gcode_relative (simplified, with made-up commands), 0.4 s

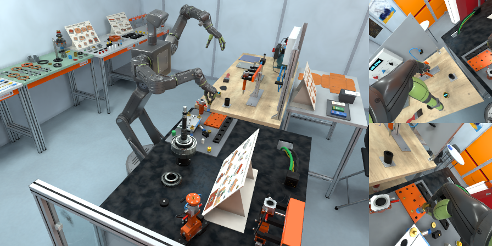R 501 -104 1024, 0 -1 -100, 91 42 -1, 0, tips 15 38 124, 16 57 126, 7 45 62, -10 42 56, -22 42 51. L 409 215 1281, 0 0 -100, -100 0 0, 96, tips 15 12 123, 21 -106 124, 4 -106 125, -13 -107 122, -28 -104 102. Base. Camera 938 -1598 1834, -32 78 -54, 92 40 3

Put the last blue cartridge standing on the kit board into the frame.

T1 G91 G1 X-64.1 Y-42.8 Z-7.1 A0.4 B0.1 C5.4 S0.5
T2 G91 G1 X0.1 Y-0.4 Z0.0
